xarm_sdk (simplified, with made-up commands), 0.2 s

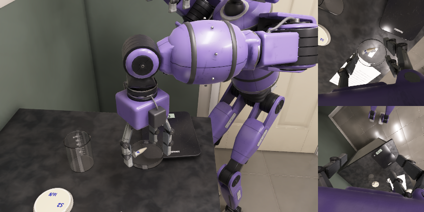R 410 -49 1319, 0 0 -100, 0 100 0, 128. L 697 215 1083, 0 -1 -100, -100 3 0, 82. Camera 1000 628 1568, -53 -63 -57, -76 65 0
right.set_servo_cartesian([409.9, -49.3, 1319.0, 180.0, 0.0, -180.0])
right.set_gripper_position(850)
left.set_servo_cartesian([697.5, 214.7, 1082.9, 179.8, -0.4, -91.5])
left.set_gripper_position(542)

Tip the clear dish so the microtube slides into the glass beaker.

right.set_servo_cartesian([409.9, -49.2, 1318.4, 180.0, 0.0, -180.0])
left.set_servo_cartesian([718.0, 169.6, 1094.3, 180.0, -3.2, -89.5])
left.set_gripper_position(512)
